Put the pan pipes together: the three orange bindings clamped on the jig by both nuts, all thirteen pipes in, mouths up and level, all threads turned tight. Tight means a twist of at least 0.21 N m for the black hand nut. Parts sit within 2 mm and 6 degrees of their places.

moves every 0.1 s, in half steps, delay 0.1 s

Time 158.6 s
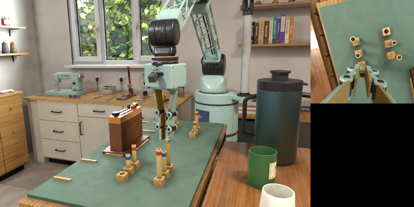C512 R503575473500600500426500567014e542441573

R500496500
R500482500
R500466500
R498450504
R493446510
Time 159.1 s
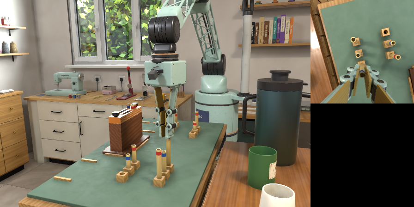C512 R503572473500600500426500567014e543439574

R481444535
R466446559
R455448578
R452450585
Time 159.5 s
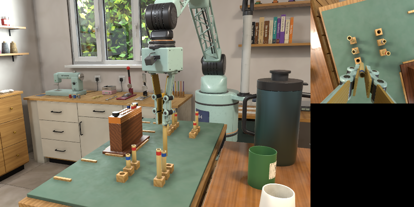C512 R499561480499600499426500567014e542431581

R451454587
R452454585
R452452585
R451452587
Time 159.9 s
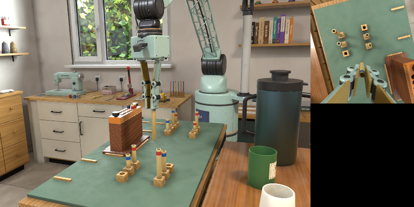C512 R489551497500600498426501567014e539418595

R451452587
R449452586
R449454586
R451454587
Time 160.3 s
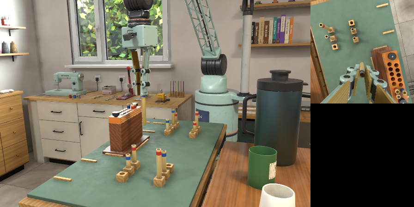C512 R479541515500600498426501567014e536409608

R452454585
R451454587
R449454586
R450458584
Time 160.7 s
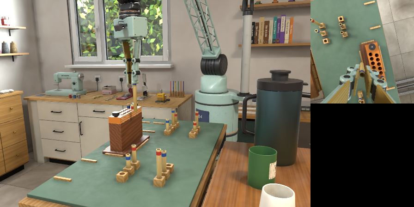C512 R469532533500600498426501567014e535401621

R455472578
R461488566
R475506541
R487516518
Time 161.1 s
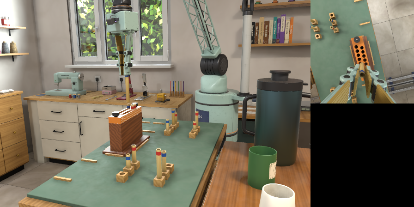C512 R460526549500600498426501567014e533396632

R496514505
hold
R500500500
hold
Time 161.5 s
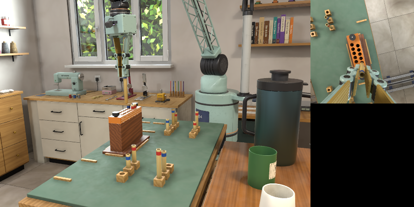C512 R459528552500600500426500567014e532397632

hold
hold
R500514500
R499528502
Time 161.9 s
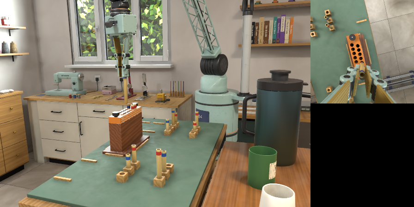C512 R459528551500600500426500567014e532397632

R499540502
R500546500
R500558500
R500570500
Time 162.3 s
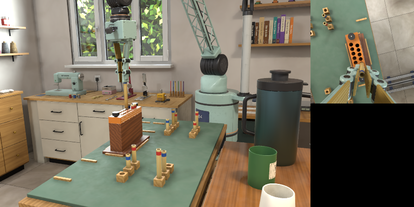C512 R459535552500600500426500567014e530399630

R502582501
R500588500
R500584500
R500570500
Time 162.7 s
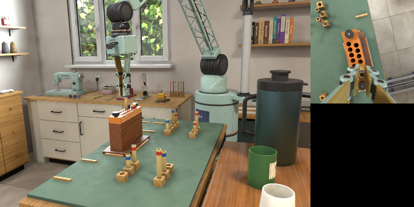C512 R459552552501600501426500567014e525403625

R500550500
R500530500
R500514500
R500504500
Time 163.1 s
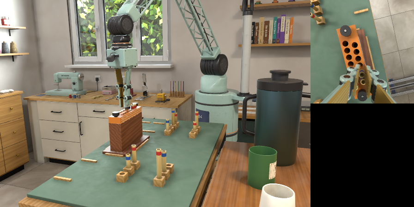C512 R459563552500600500426500567014e522407621

hold
hold
R500500500500500500510
R500500500500500500507
hold
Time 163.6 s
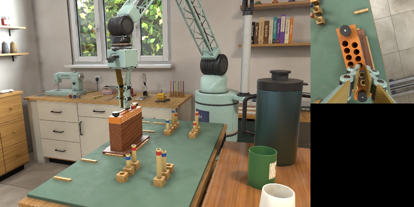C512 R459563552500600500426500567014e522407621

hold
hold
hold
R500492500
R500478500
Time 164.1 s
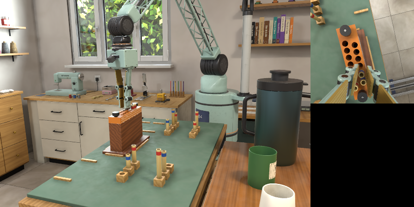C512 R459563552500600500426500567021e522407621

R503468488500498500500
R510472470500494500500
R522486442502488501508
R532500416502482501500
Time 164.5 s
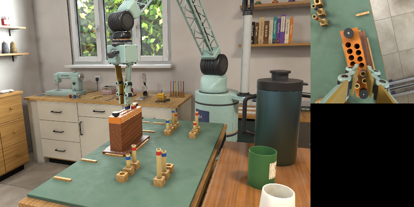C512 R459558549500600499425500566021e524406621

R537508398500478500500
R537514393500476500500
R538514394498476499500
R539514392498476499500
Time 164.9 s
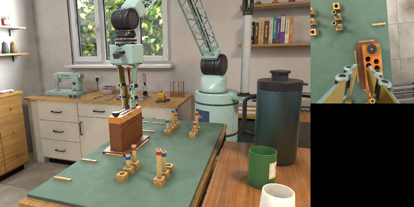C512 R466559530500600501416499555029e527412610

R538514394496478498500
R538514394496478500500
R538514394496478500500
R538514394496478500500
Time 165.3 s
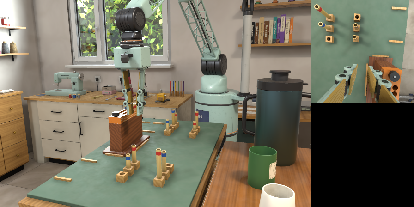C512 R474562508500600502408500540029e529422596

R537514393496476500500
R537514393496476500500
R538514394496478500500
R538516394496478500500
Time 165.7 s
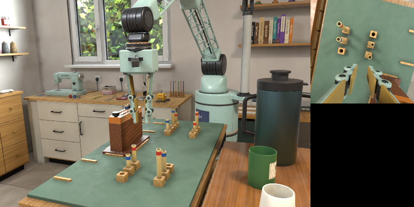C512 R482564486500600502403500524029e532435582

R538516394496478500500
R539516392496478500500
R536516400496478500500
R531518410496480500500
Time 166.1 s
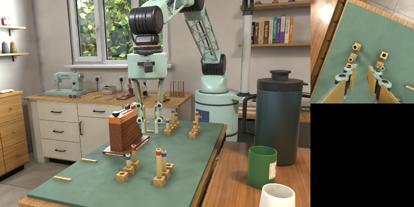C512 R490567465500600501400500509029e535452568

R523518431496486500500
R513522455496492500500
R506516478496496500500
hold
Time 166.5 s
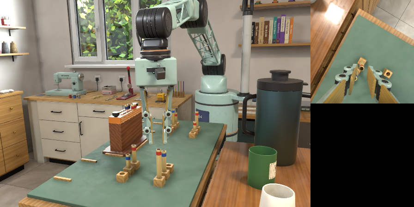C512 R495570450500600501400500498029e537468558

hold
hold
R498516499
R500532500
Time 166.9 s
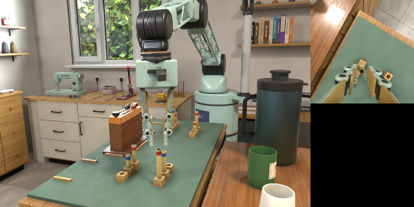C512 R495571449500600500400500497029e537468558

R500538500
R501528498
R500514500
hold
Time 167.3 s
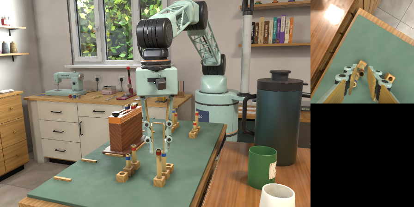C512 R495577449501600500400501497029e537470557

hold
R500500500500500500478
hold
hold
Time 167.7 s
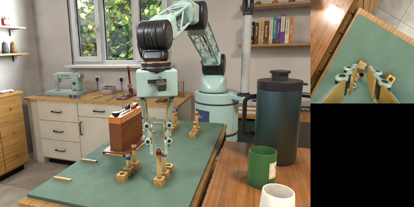C512 R495578449500600500400500497029e537470557

hold
hold
hold
R500496500
R500480500
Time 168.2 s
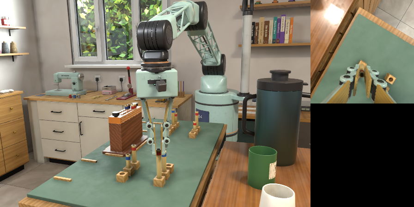C512 R495578449500600500400500497014e537470557

R500458500
R500426500
R499404502
R496398513
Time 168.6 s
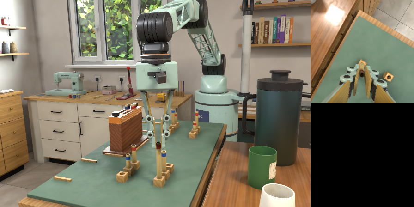C512 R495570449500600499400500497014e538467559

R491410531
R482430560
R475446583
R470460599
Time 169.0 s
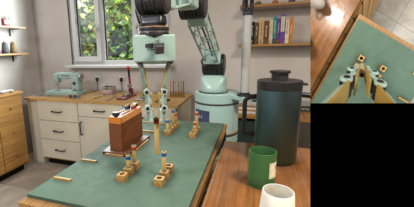C512 R493552455500600499400500497014e538455565

R467466604
R467472609
R467472609
R465472608
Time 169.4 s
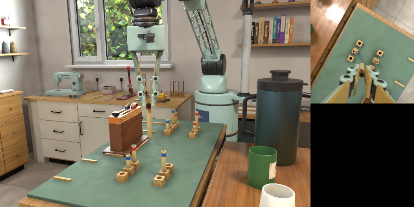C512 R487545476500600498400500497014e536433582

R466472606
R466474606
R466474606
R465474608
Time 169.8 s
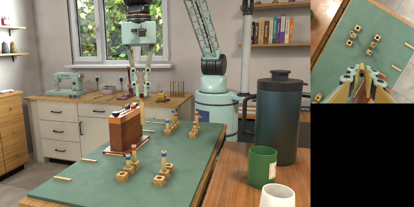C512 R480540498500600498400500497014e535417598

R465474608
R466474606
R466474606
R466474606
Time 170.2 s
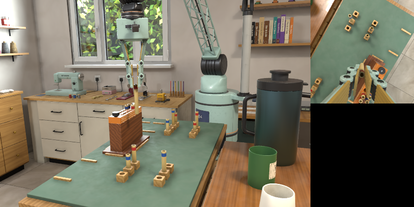C512 R474535521500600498400500497014e535406613

R468474602
R472480584
R477490565
R487502536
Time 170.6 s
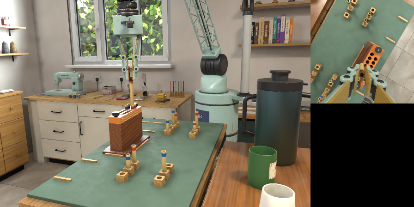C512 R467530541501600498400500497014e535398627

R493510514
R497510501
hold
hold
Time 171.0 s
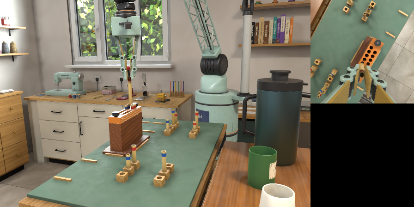C512 R466531546501600500400501497014e534397629

hold
R500518500
R499534502
R497550501
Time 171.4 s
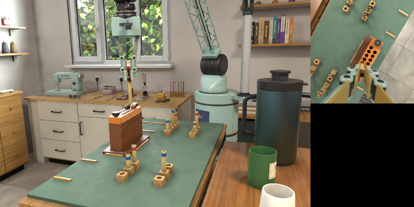C512 R466532546500600500400500497014e534397628

R500554500
R500572500499500502500
R500588500
R500594500
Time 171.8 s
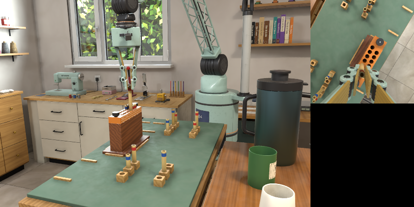C512 R465543546501600500400501497014e531401625

R500586500
R502564501
R500542500
R500516500
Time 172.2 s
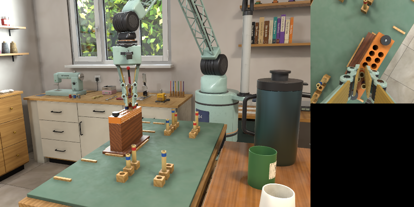C512 R465561546500600500400500497014e526406619

R500506500
hold
hold
R500502500500500500510
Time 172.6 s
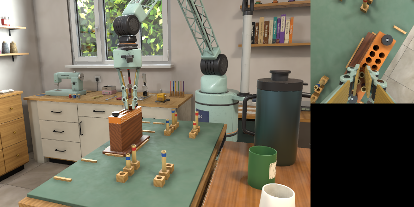C512 R465563546500600500400500497014e526407618

R500502500500500500507
hold
hold
hold
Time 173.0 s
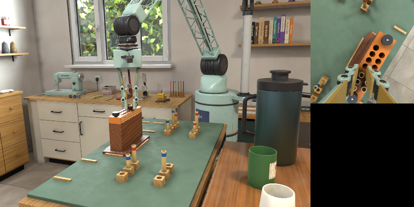C512 R465564546500600500400500497021e526407618

R500498500
R500488500
R500470500
R510456512500504500500
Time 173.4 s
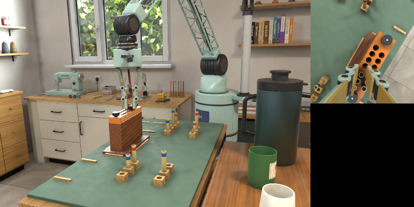C512 R465562546500600500400500497021e526407619

R529454532500512500500
R551466556500522500508
R569486574500530500500
R576506582501534498500
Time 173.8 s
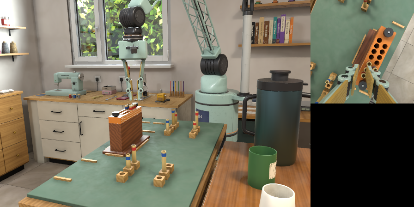C512 R473554554499600499400499508021e532400626

R580514586502534496500
R578514587502534496500
R578516587504534497500
R578516587504534497500
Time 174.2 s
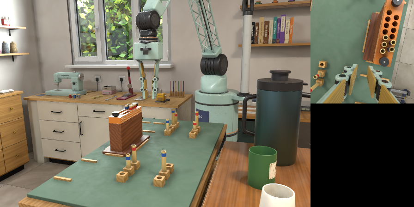C512 R489557572499600498405499532029e542390637

R579518585504534497500
R579520585504534497500
R577528584502534496500
R568542575503530495500
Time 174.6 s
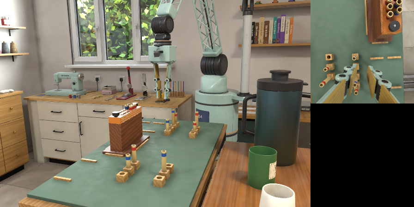C512 R505561589498600498416499555029e551384646

R555554560504524495500
R535556537504516497500
R518546518504508497500
R505526507
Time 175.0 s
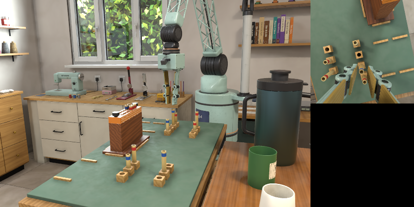C512 R515572600499600499426500567029e552383647

hold
hold
hold
R500502500
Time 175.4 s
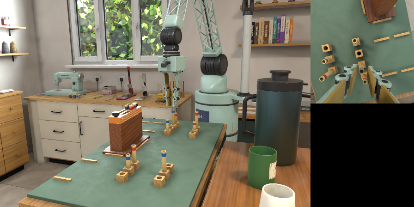C512 R516574600500600500426500567029e550385644

R500510500
R500524500
R500534500
R502534501
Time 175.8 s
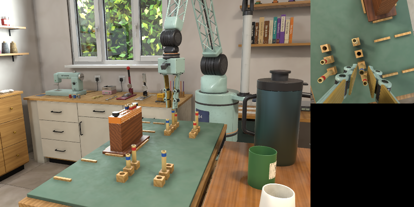C512 R515577600500600500426500567029e548386642

R500522500
R500510500
hold
R500500500500500500478
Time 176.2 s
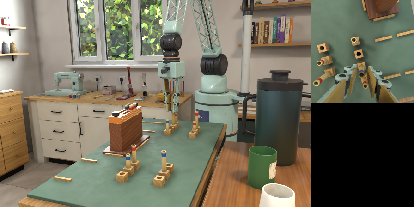C512 R516581601500600500426500567029e545389638

hold
hold
hold
hold
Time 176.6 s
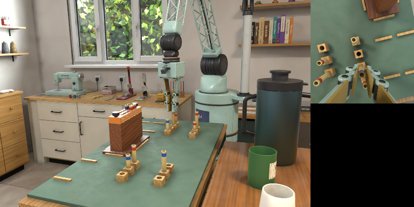C512 R516581601500600500426500567015e545389638

hold
R500496500
R500480500
R500458500
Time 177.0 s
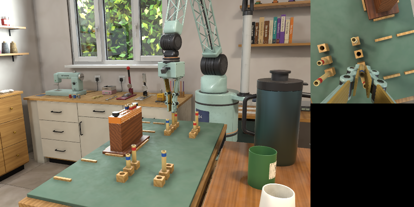C512 R516581600500600500426500567014e545389638

R498426499
R495402496
R488388488
R476390477
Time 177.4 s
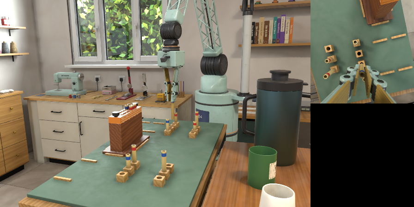C512 R515564600499600499426500567014e554382649

R460402463501500498500
R450412453
R437426442
R428440434
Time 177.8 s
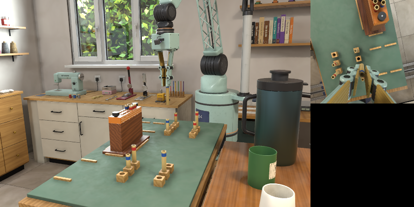C512 R507544592500600499426501567014e561378659

R420456427
R417466424
R415476423
R414482420
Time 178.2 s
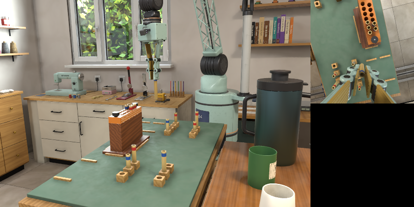C512 R491534578501600501426501567014e554381652

R413486419
R413486419
R414486420
R415488423
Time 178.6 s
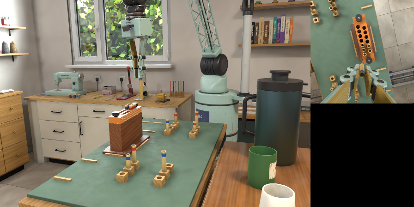C512 R473531561502600501426501567014e542389640

R422500428
R432514438
R456524458
R477526480
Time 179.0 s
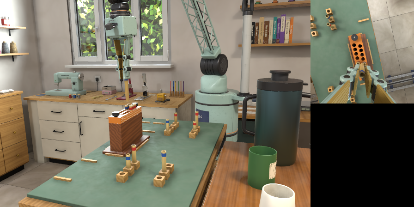C512 R459531548502600501426501567014e531398629

R494516495
R498508499
hold
hold
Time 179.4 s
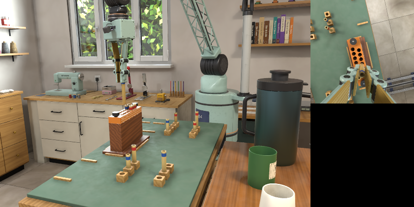C512 R457534547500600500426500567014e529400627

R500516500
R498532499503502499500
R498546499
R500552500
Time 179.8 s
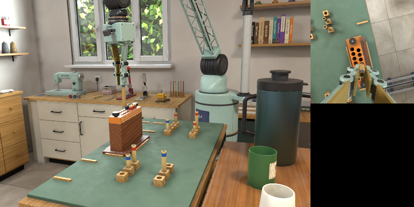C512 R457538546500600500426500568014e528401626

R502564501
R500580500
R498588499
R500580500
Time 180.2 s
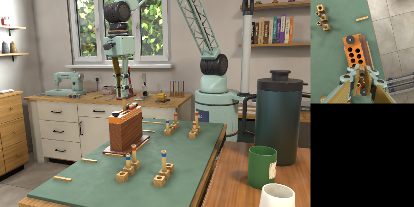C512 R457552547501600501426500568014e524406622

R500558500
R500536500
R500514500
R500508500
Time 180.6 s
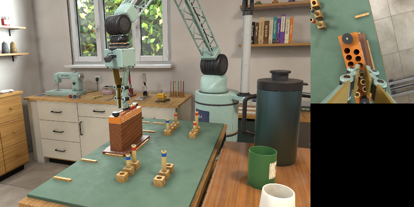C512 R457563546500600501426500568014e521410618

hold
hold
R500502500500500500510
R500502500500500500507
hold
